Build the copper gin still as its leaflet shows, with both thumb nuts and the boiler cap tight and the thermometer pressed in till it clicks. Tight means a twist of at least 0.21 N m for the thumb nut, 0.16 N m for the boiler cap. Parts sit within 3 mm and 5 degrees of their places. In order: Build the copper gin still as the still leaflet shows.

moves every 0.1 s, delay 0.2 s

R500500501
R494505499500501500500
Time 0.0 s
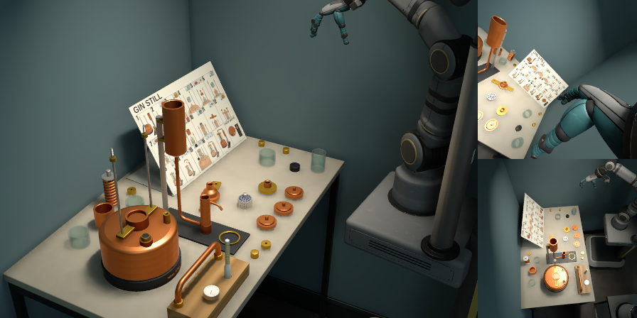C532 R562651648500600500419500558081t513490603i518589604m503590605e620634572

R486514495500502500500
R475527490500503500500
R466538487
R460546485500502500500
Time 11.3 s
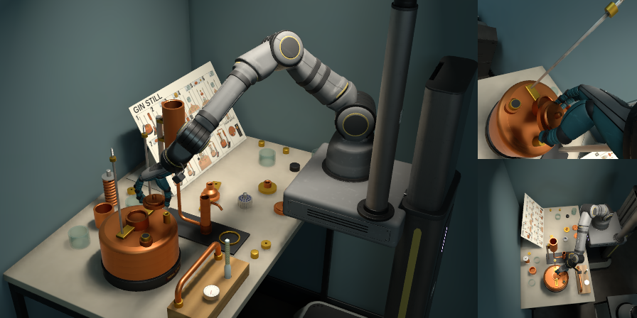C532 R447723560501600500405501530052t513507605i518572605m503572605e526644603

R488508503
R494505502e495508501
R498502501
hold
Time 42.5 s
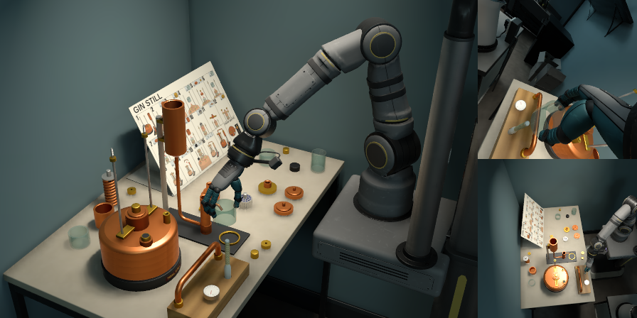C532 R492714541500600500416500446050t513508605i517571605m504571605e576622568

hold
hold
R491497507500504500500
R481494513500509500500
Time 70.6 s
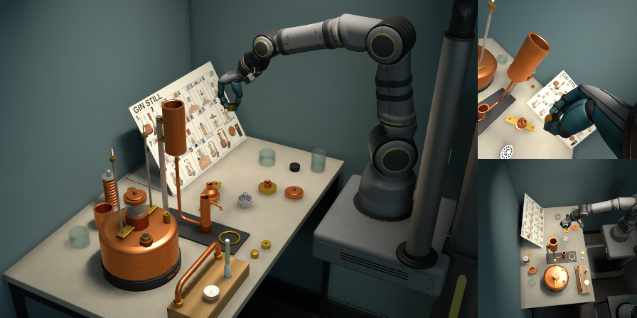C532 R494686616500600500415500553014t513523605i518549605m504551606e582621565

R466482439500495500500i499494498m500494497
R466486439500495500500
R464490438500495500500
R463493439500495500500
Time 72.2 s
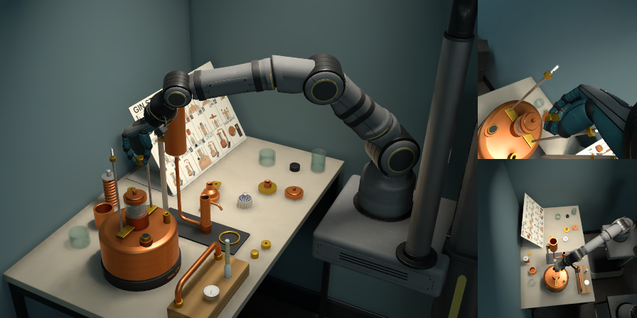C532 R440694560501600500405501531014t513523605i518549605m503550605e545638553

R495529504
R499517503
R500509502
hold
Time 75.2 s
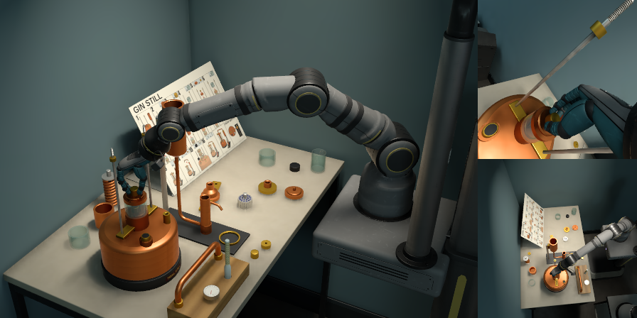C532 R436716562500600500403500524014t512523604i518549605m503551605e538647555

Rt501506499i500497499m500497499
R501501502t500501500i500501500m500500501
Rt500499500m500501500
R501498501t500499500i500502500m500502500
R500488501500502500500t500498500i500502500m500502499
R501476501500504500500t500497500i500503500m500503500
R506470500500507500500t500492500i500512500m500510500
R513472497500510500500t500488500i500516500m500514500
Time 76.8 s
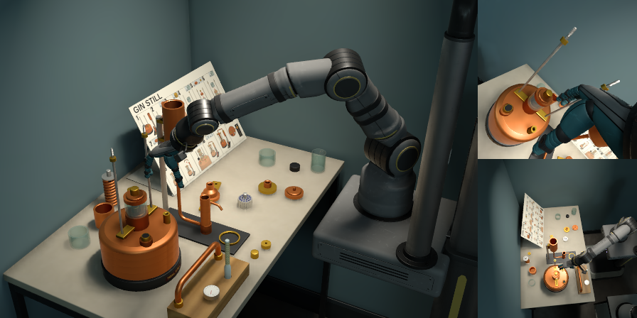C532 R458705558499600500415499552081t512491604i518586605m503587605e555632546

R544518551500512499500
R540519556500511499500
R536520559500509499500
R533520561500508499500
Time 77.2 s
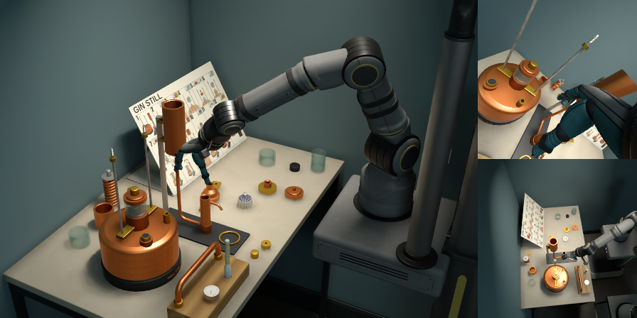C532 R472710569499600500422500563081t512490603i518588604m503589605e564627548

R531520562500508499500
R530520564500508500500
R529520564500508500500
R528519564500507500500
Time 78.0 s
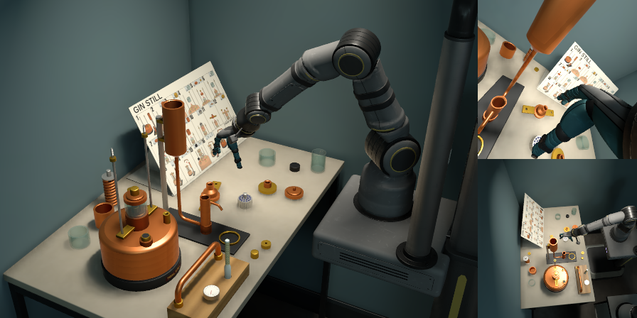C532 R494723612500600499436500577081t512490603i518588605m503589605e563626558

R527518565501508500500
R527518565501509500500
R526518565500509500500
R526517565500510500500
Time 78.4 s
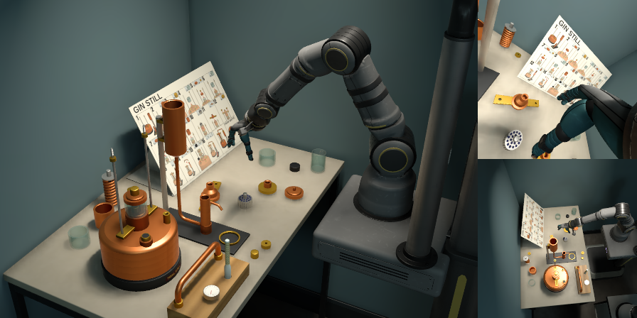C532 R504730633500600499443500582081t512490603i518588605m503589605e560628570

R526517566500510500500
R526517566500510501500
R525520565500510501500
R524523564501510501500
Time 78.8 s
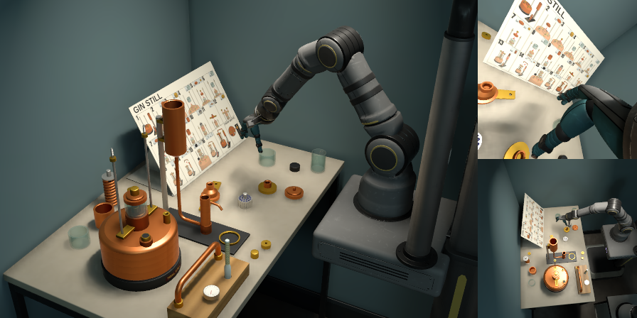C532 R511735651500600499451501587081t512490603i518588605m503589605e559634584

R523528561501510500500
R522534557501510500500
R518540547500509500500
R514543537501508500500
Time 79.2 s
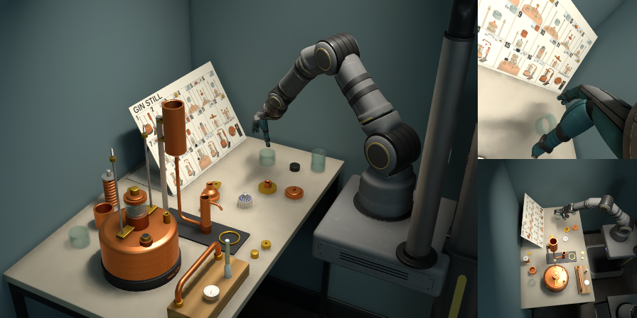C532 R520744675500600499463501593081t512490603i518588605m503589605e560643599

R509538524501506500500
R505530513501504500500
R501519505
R500512502
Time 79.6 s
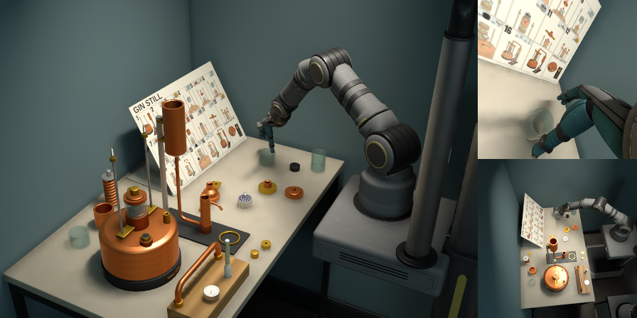C532 R525757687500600499471501596081t512490603i518588605m503589605e559656609

R500506500500501500500
hold
hold
hold
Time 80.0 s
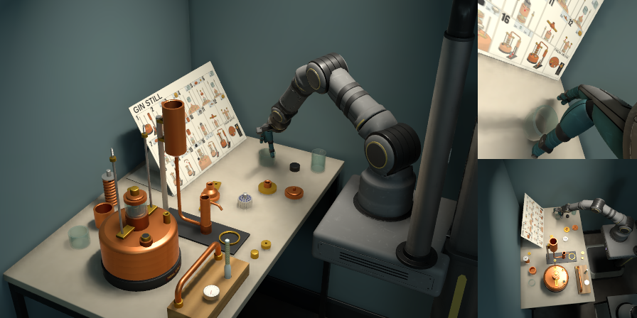C532 R525761688500600499473501596081t512490603i518588605m503589605e557660610

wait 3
R499500499
hold
hold
R500500500
hold
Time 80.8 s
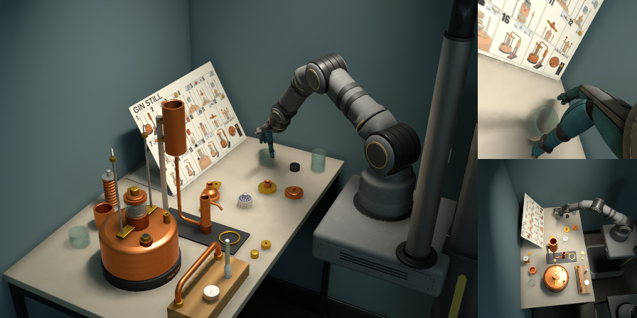C532 R525761687500600499473501596081t512490603i518588605m503589605e556660610

hold
R500511500t500505501i500495501m500494500
R500520499t500510501i500489501m500488500
R500520499t500512500i500488500m500488500
Rt500512500i500489500m500488500
Rt500511500i500490500m500488500
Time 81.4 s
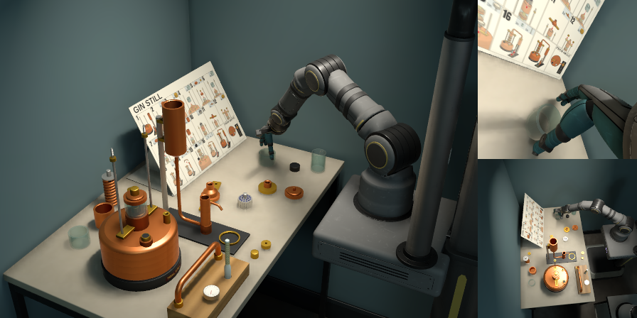C532 R525764687500600499473501596076t513495604i518583606m503583605e556662611

Rt500504500i500497500m500495500
Rt500505500i500497500m500499500
Rt500509500i500495500
Rt501511500i500493500m500499500
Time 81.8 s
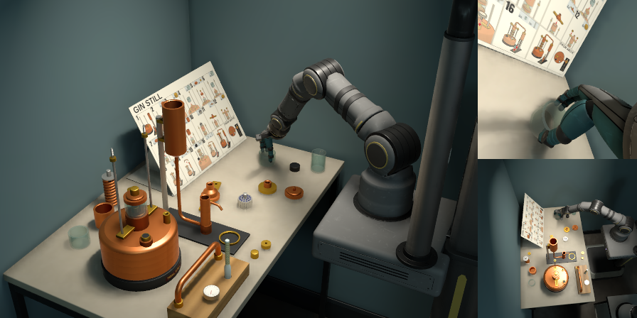C532 R525767687500600499473501596052t512507604i518571606m503571605e555664611

Rm500498500
Rt501511499i499492499m500496499
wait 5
R500487500
R500474499
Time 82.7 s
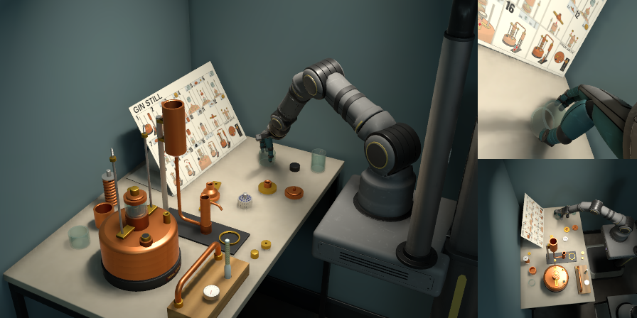C532 R525767687500600499473501596050t513508604i518571605m503570605e555664611

R499463498
R498460495500499500500
R495462485500498500500
R490464473500496500500
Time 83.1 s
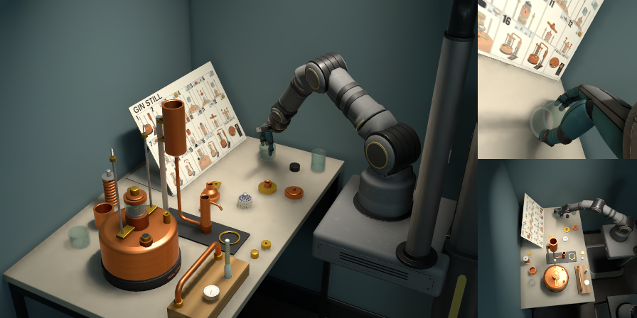C532 R525761687500600499473500596050t513508604i518571605m503570605e556660610

R485467459500494500500
R481469449500493500500
R479471442500493500500
R478473439500492500500
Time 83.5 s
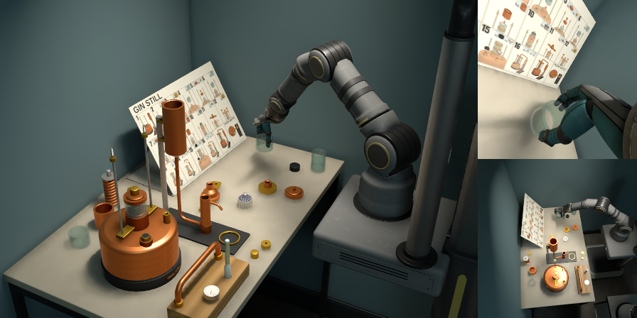C532 R521747678499600500468500595050t513508604i518571605m503570605e557649603

R478475437499492499500
R478477437499492499500
R477478437499492500500
R477479436499491500500
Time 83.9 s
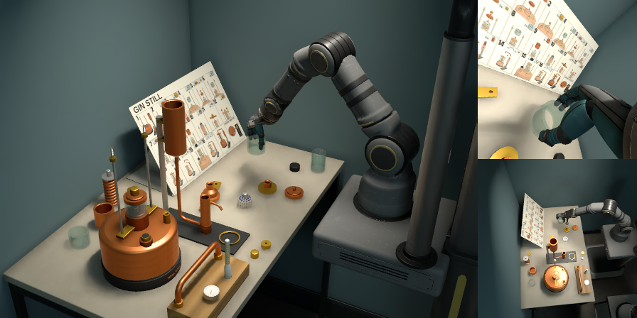C532 R514738658500600500460500592050t513508604i518571605m503570605e555638588

R477479436499491500500
R477480436500491499500
R476480437500491499500
R476480437500491500500
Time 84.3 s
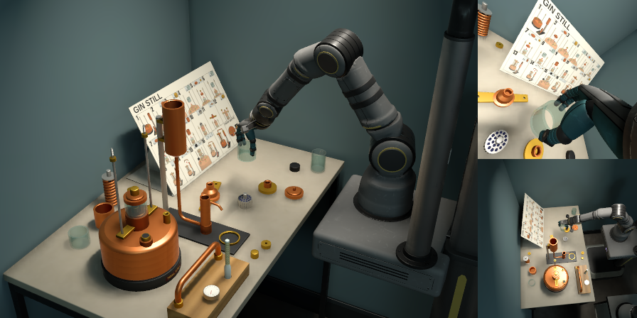C532 R506731637499600500451500587050t513508604i518571605m503570605e556631572

R475480437499491500500e518491468
R475480437499491500500e519492473
R474480438499491500500e518493478
R473479439500491500500e516494481
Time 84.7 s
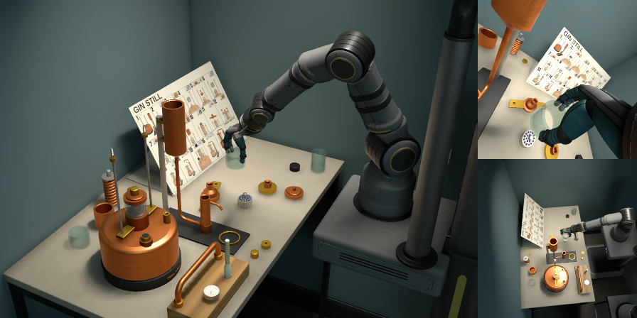C532 R498725616500600500442500582050t513508604i518571605m503570605e560628558

R472478439500490500500t499511499i500492500m501497500e514496485
R471478440500490500500
R470478441499489500500
R468477442499489500500
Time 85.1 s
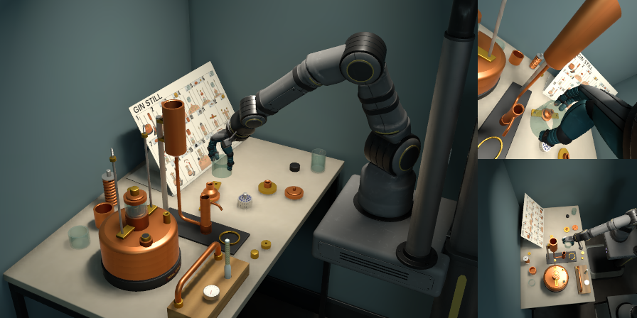C532 R488718596500600500434500575050t512508604i518571605m503571605e565626551

R465477444500488500500
R462477446500488500500t502511500
R459476450500487500500
R455476453499486500500
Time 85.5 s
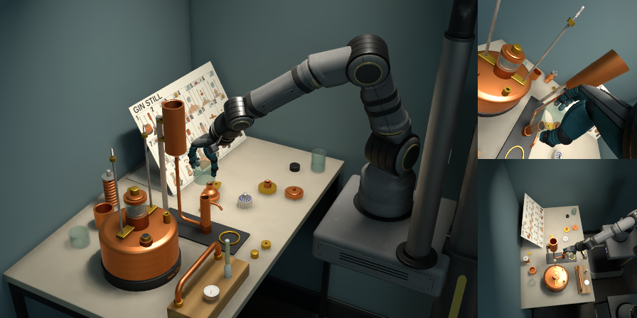C532 R479711579500600500426500567050t511508604i518571605m504571605e567626548

R451477459499485500500
R448480466499485500500
R448486478499486500500
R450492491500487501500
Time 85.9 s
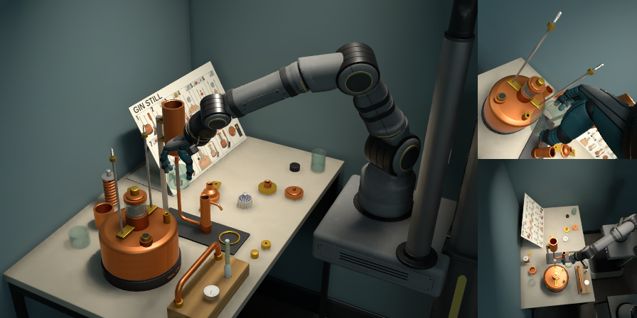C532 R462703561500600500416500554050t512508605i518571605m504571605e561629545

R451499504500487501500
R453505513500487501500
R463509514499488501500
R475510512499490501500
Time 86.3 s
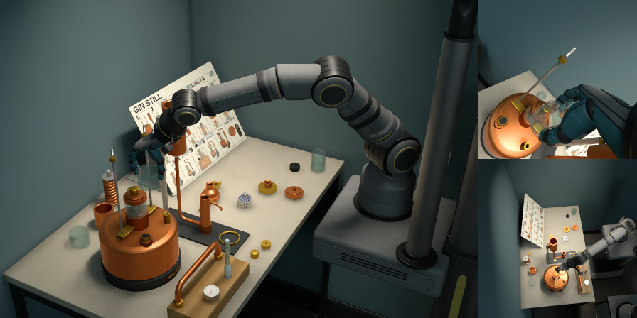C532 R445700558501600500408501540050t512508605i518571605m504571605e549637547

R487508508499493501500
R494506505500495501500
hold
hold
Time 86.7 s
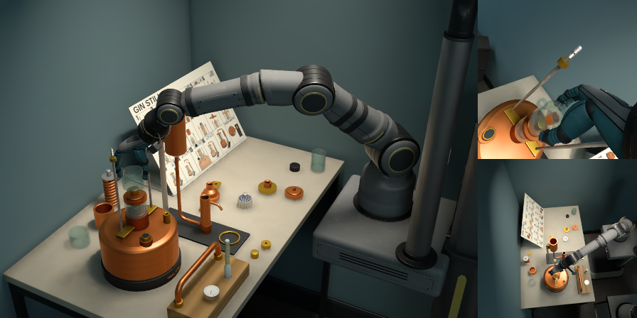C532 R437704561501600499405501530050t512508605i518571605m504571605e540644552

hold
Rt502511499m500497500
hold
hold
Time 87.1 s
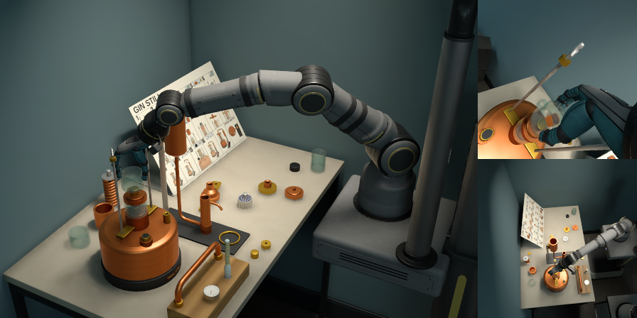C532 R436704561500600500404500528050t512508605i518571605m504571605e540644553

hold
hold
R501499502
hold
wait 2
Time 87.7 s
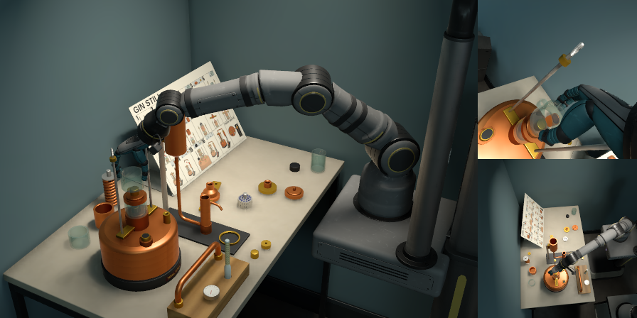C532 R436704561500600500404500528050t513508605i518571605m504570605e540644553

hold
R501499501
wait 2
R501500502
R501502502501500499500
R500505502
R500509502
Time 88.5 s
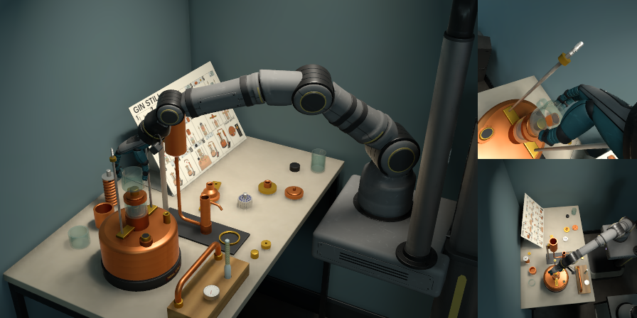C532 R437704562500600500404500528050t513508605i518571605m504570605e540644553

R500513501
R501515501
R501513501
R501510501
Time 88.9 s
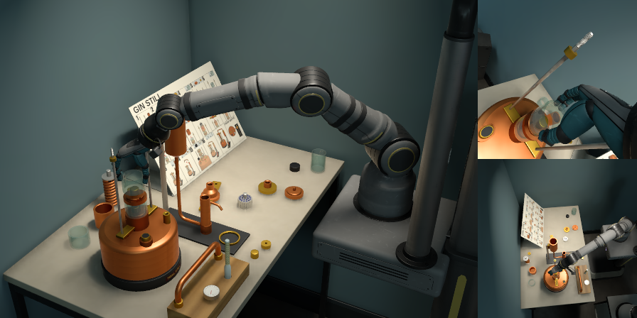C532 R437708562501600501404501528050t513508605i518571605m504570605e539645553

R501507501
R501505501t500511499
hold
hold
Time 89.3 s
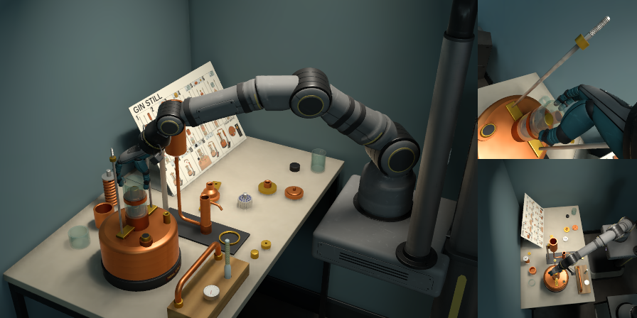C532 R437711562501600501404501528050t513508605i518571605m504570605e539646552

hold
R500500501t500508500i500494500
Rt500503500i500498500m500499500
Rt500499500i500501500m500501500
R500498501t500499500m500502500
R501488501500497501500t500498500i500502500m500502500
R501477501500494501500t500498500i500503500m500503500
